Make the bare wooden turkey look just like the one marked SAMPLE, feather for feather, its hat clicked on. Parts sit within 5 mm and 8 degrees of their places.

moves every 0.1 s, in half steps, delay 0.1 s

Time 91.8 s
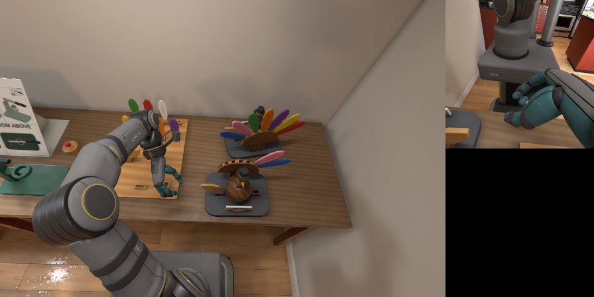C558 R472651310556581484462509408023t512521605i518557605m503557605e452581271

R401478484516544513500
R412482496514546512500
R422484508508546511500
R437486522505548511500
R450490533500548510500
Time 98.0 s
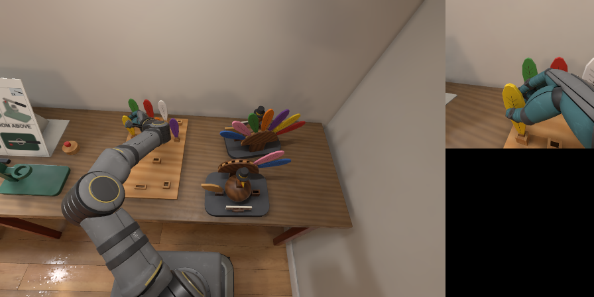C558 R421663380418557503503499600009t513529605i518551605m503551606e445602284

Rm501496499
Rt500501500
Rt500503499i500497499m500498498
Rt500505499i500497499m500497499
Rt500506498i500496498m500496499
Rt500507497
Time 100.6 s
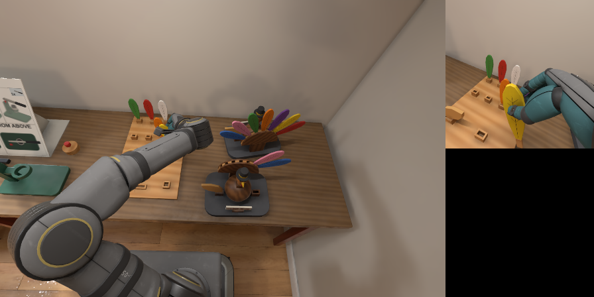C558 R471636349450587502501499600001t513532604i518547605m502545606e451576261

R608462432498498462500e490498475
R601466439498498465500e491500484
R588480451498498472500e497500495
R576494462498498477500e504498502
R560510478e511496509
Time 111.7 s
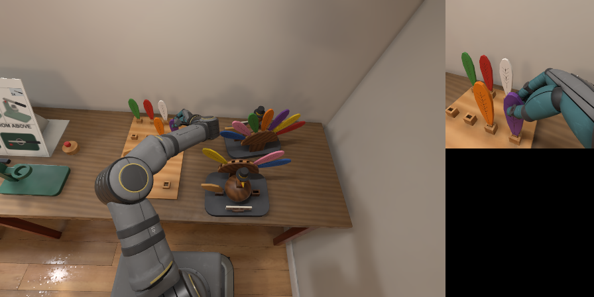C558 R465660379430571503504500600002t513531605i517546606m505546605e459598292

hold
hold
R503484500
R502468499
R507450495
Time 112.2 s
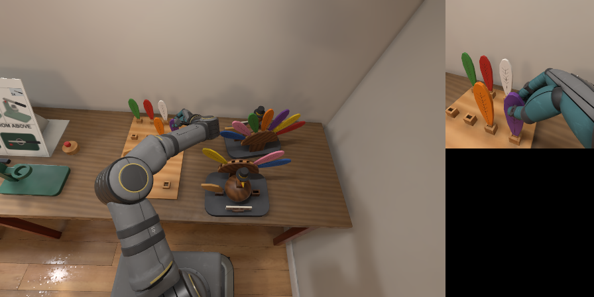C558 R465659379430571503504500600002t512531604i517545605m505546605e459598291

R514440485500500497500
R530434469500498493500
R547434452499498488500
R565434435500498486500
R575434426499498484500
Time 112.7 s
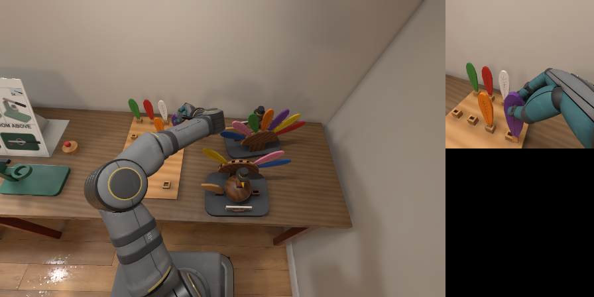C558 R472645372434575503503499600002t512531604i517546605m505546605e459589285

R580434419499498481500
R582434418499498481500
R583434416499498481500
R583434416499498481500
R583434416499498481500
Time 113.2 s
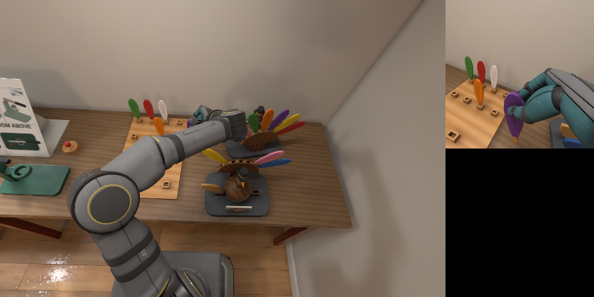C558 R488633356443582503503499600002t512531604i517546605m505546605e460581277

R582436418499498481500
R577442425497498482500
R571450431499498484500e509484481
R564468441498498487500
R556484454499498488500
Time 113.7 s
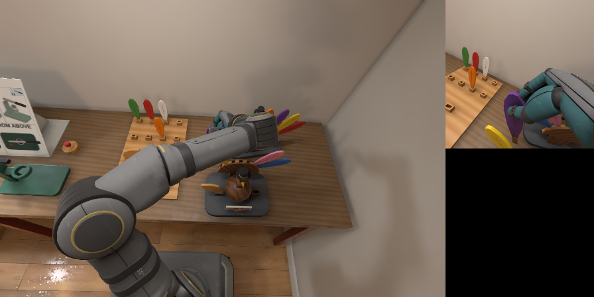C558 R504621340454589502502499600002t512531604i517546605m505546605e463574270

R541506471
R529520485
R515522494499500498500
R507512500
R503504500499500498500
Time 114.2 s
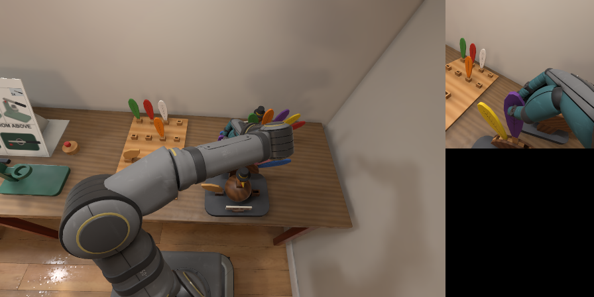C558 R511623335458591501501499600002t512531604i517546605m505546605e466573270

hold
hold
R501502502503500500500
R501506502507502500500
R502508499510504500500
R502510499510504500500
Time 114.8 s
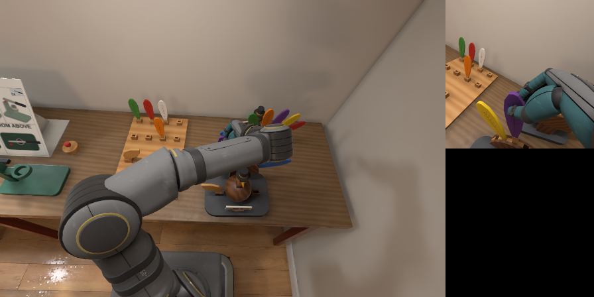C558 R511623335458591504502497600002t512531604i517546605m505546605e466573270

hold
hold
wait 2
R500502500
R501504502
R503506500
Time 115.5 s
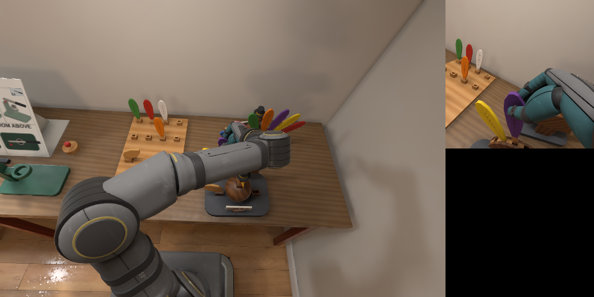C558 R511625335458591507503493600002t512531604i517546605m505546605e465572268

R503506500
R503508500
R503508500e499504508
hold
R503504500
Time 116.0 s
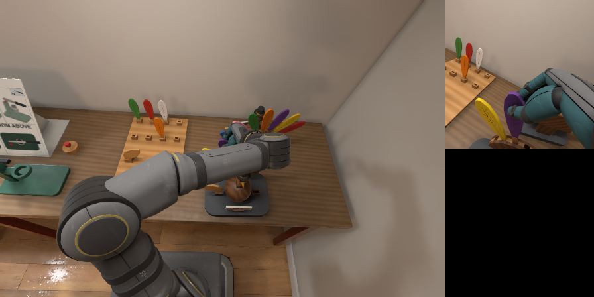C558 R512626335458591507503493600002t512531604i517546605m505546605e465573269

hold
hold
hold
R506508501
R510518500
R513526501503500500500
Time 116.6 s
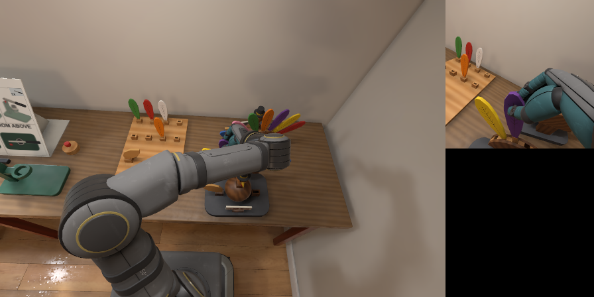C558 R512627335458591507503493600002t512531604i517546605m505546605e465573270

R512528499
hold
R506510501500502500500
hold
hold
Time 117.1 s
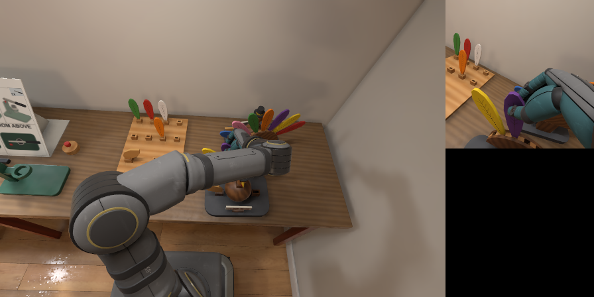C558 R514631335458590509504492600002t512531604i517546605m505546605e468573271

hold
R500500500t500501500i501500500m499500500
Rt500499500i500499500m500499500
Ri500501500m500501500
Rt500499500i499501500m501502500
Rt500498500i500503500m500503500
Rt500497500i500503500m500503500
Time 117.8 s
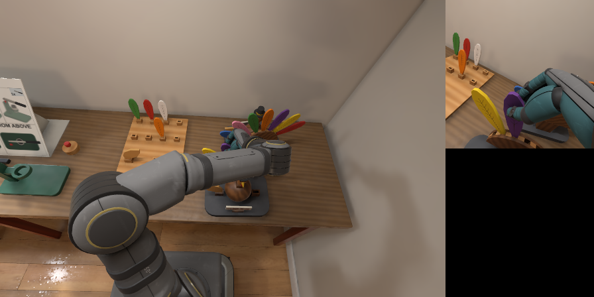C558 R514632334458590509504492600005t512529605i517547606m505547605e467573271

Rt500492500i500509500m500508500
Rt500494500i500508500m499507500
Ri501506500
hold
Rm500501501
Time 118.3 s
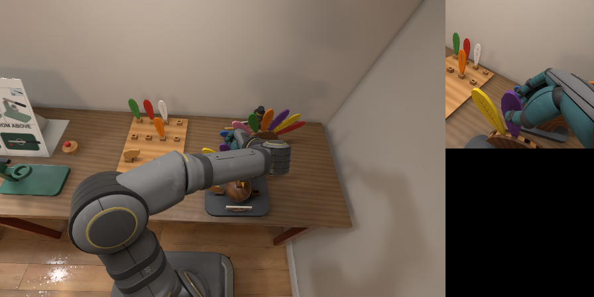C558 R514632334458590509504492600020t512523605i517556606m504555605e467573271

Rm500501500
R501490502
R500468500
R495450503
R480442514500500503500e488500489
R462456529499500508500e482504495
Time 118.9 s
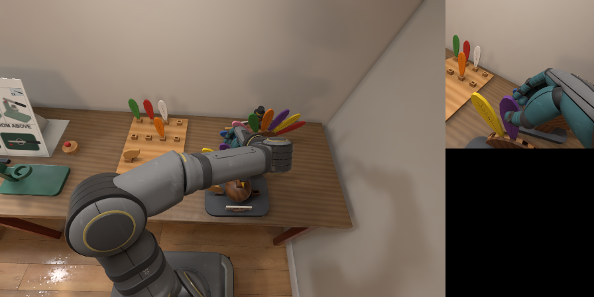C558 R513627335458590509504492600021t512522605i518556606m504556605e467572270

R436486552498498514500e481510504
R418516567497498517500e480514509
R407536577498498518500e479518515
R401544579497500519500e478522520
R401546579497500519500e478526525
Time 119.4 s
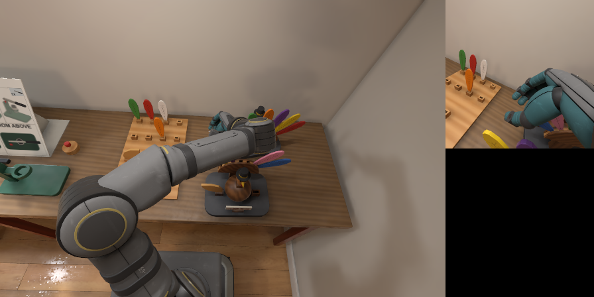C558 R500625345450587507503494600021t512522605i518556606m504557605e463574270

R401546579497500519500
R402546580498500518500
R402548580498500518500
R402548580498500518500
R403546578498502518500
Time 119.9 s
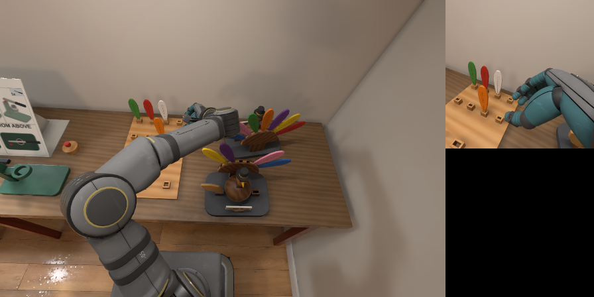C558 R479634362439579504503498600021t512522605i518556606m504557605e459581277

R406544575498502518500
R415546567499502516500
R429552552
R448548534500500507500
R471532518
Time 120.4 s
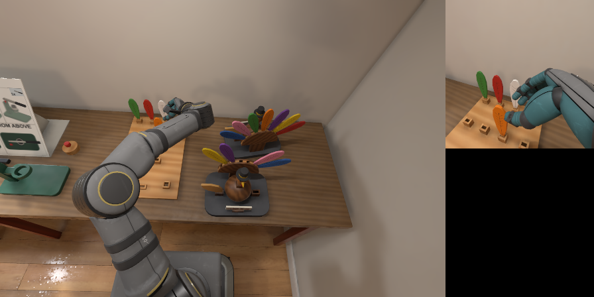C558 R458645378430572502504500600021t512522605i518556606m504557605e456592285

hold
R500504503
hold
hold
R498512501
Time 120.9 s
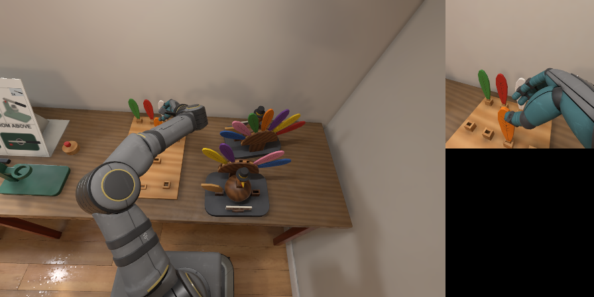C558 R455648379429571502504500600021t512522605i518556606m504557605e455593286

R493526500499500498500
R488542501
R486550500
R486552500
R486548500
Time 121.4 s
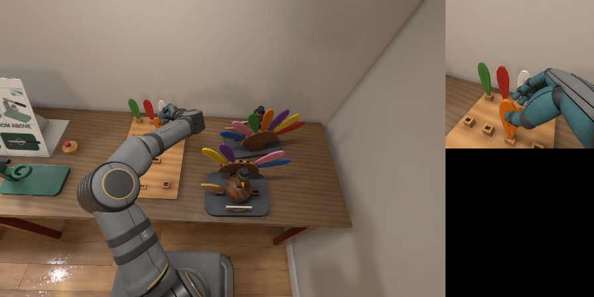C558 R453655379430571502503501600021t512522605i518556606m504557605e454595287

R487540499
R490530500
R493520500
hold
hold
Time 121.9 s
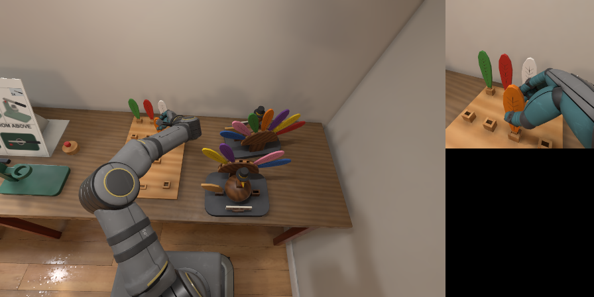C558 R451663379430571502503501600021t512522605i518556606m504557605e453599288

hold
Rt501507500i500495500m500494500
Rt501510500i500492500m500492501
Ri500492500m500491501
Ri500493500m500493500
hold
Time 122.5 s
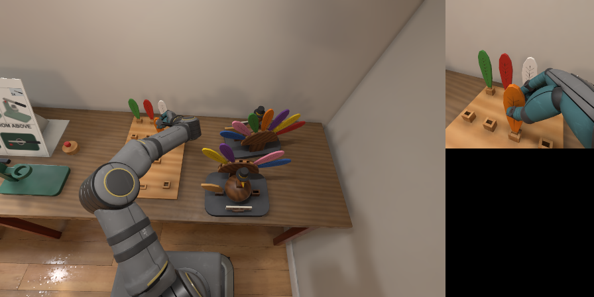C558 R450663379430571502504500600005t513531605i518549606m504549606e453599288

Ri500497499
Rt500502499i500496498m499497498
Rt500504499i500496498m499496498
Rt500505498m499496498
Rt500507497
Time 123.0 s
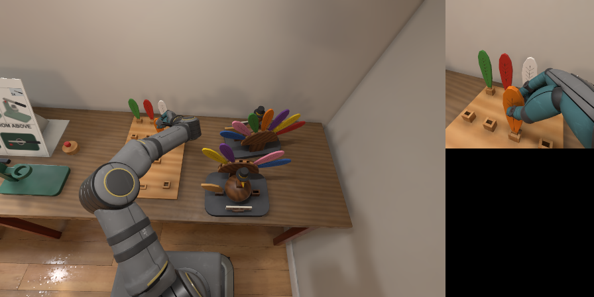C558 R450663379430571502504500600003t513530605i518546605m503545605e453599288

Rt500509497m501497499
Rt499510497m502498499
hold
hold
R502482499
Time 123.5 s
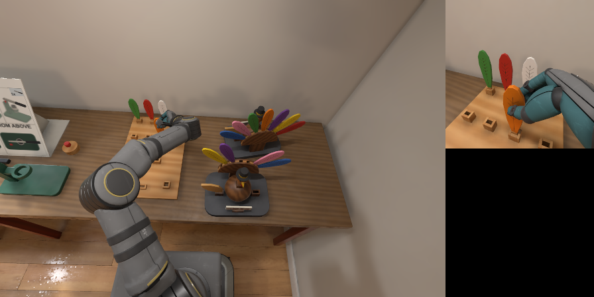C558 R450663379430571502504500600002t513532604i518546605m504546605e453599288

R502464499
R502442499
R503428500
R502410499
R507398493
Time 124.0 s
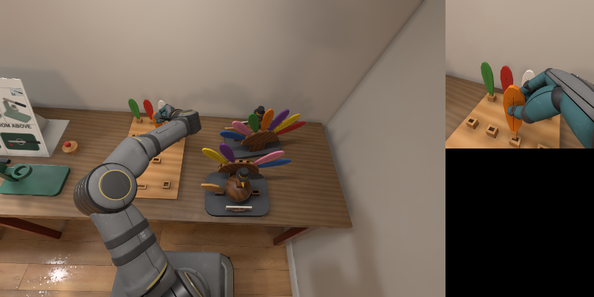C558 R451653379430571502504500600002t513532604i518547605m504546605e453596286

R523396470
R543406443502500499500
R562428418
R574450400
R580468391500498500500
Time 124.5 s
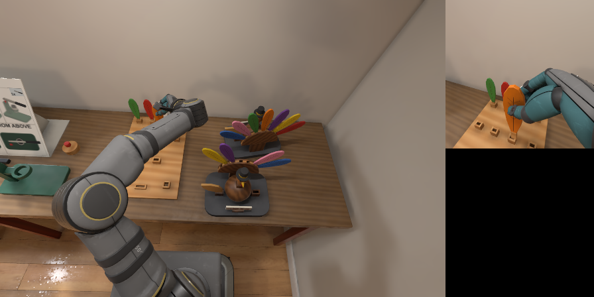C558 R459633367430572503504499600002t513532604i518547605m504546605e455581274

R582478387
R582482387
R582484387
R584484386
R584482386e520474455
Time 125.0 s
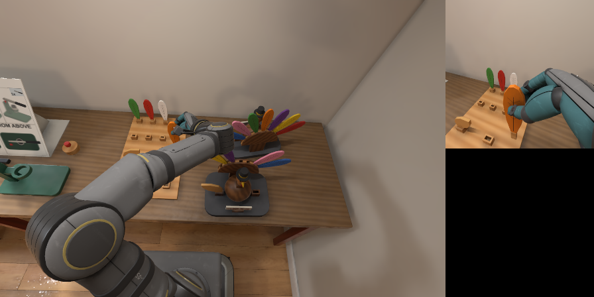C558 R475629346430572504504499600002t513532604i518547605m504546605e460572264

R585482387e512484468
R585482392e508490480
R592480397e522488490
R601476407e543484495
R613472431e578476492
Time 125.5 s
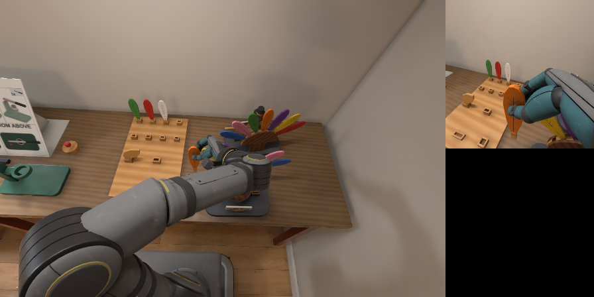C558 R493625323430571504504499600002t513532604i518547605m504547605e463568256

R618472459e612470475
R603476494497496500500e634470451
R580480520e657480407
R561478535500498497500e673502384
R556480546e663522405
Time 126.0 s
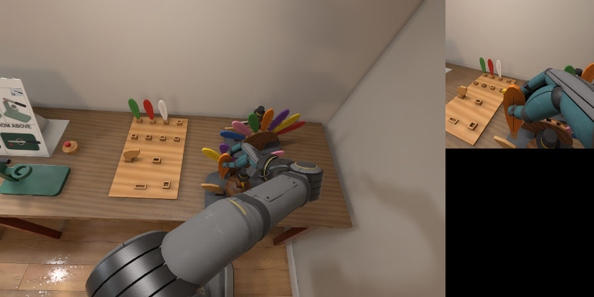C558 R513621317430571501502501600002t513532604i518547605m504547605e486562248

R561482562
R562490579500500500500
R556502580
R545514568
R528526544
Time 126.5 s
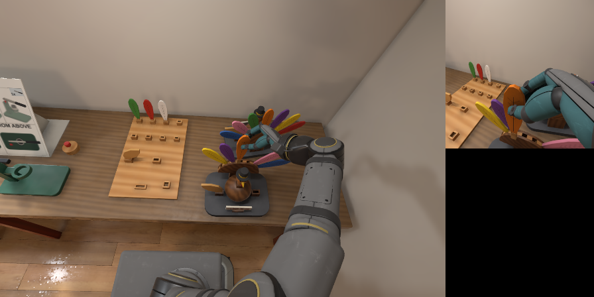C558 R526618330430571500501500600002t513532604i518547605m504547605e517570239

R514534524
R505526511
R501516504
hold
hold
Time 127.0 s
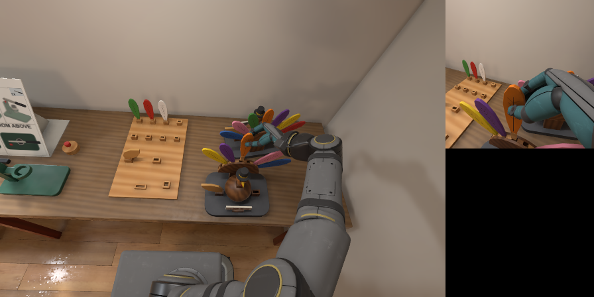C558 R528623335430571501501500600002t513532604i518547605m504547605e524574242

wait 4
R498500501
hold
hold
hold
R498502501502502499500
R497506500505504497500
R498508497507506495500
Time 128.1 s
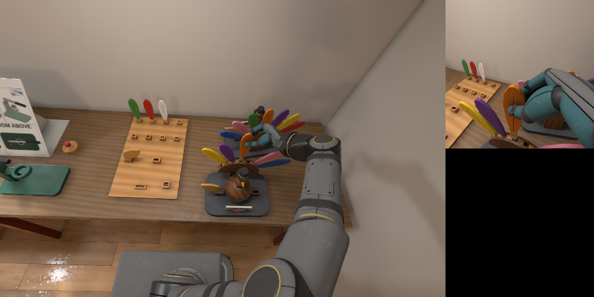C558 R528623335431572502502499600002t513532604i518547605m504547605e524574242

R498510497507506495500
hold
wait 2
R500500500
hold
hold
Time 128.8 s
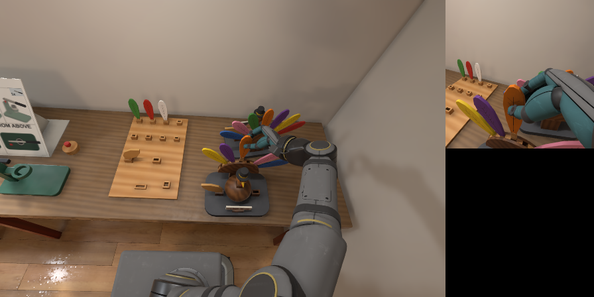C558 R528625334432573506505496600002t513532604i518547605m504547605e522573240

R498502501
R498504501
R500504503501500502500
R500506503
R500508503
R500510500
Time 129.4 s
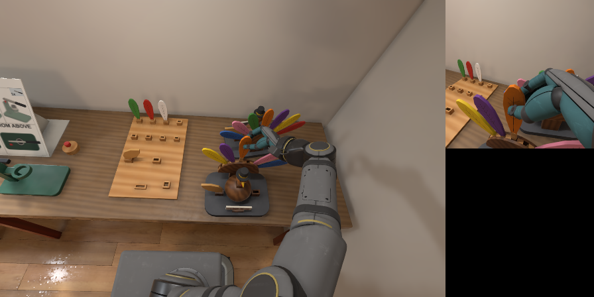C558 R528625334432573506505496600002t513532604i518547605m504547605e523573240

hold
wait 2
R500500503
hold
hold
R500510500
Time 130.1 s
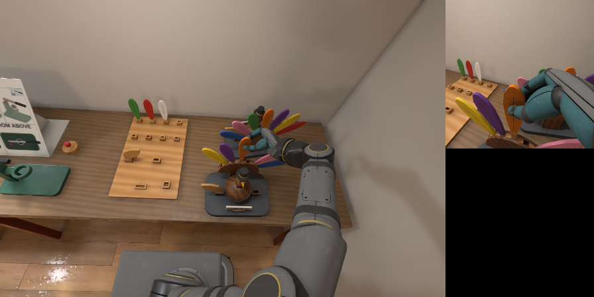C558 R527627334432573506505496600002t513532604i518547605m504547605e523574240

R500522500
R501530502
R501530502
R500522503
hold
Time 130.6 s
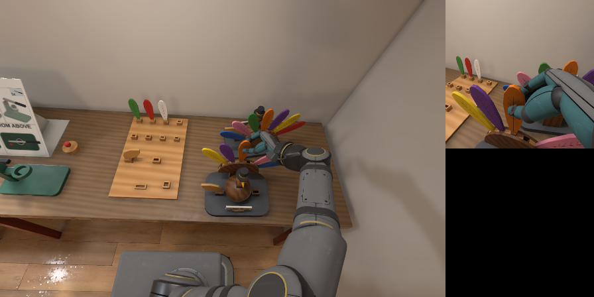C558 R528631334431573506505496600002t513532604i518547605m504547605e525575240

hold
hold
Rt499500500i500497499m499499500
Ri500499500m500499500
Rt500499500i500501500m500501500
R500500500i500502500
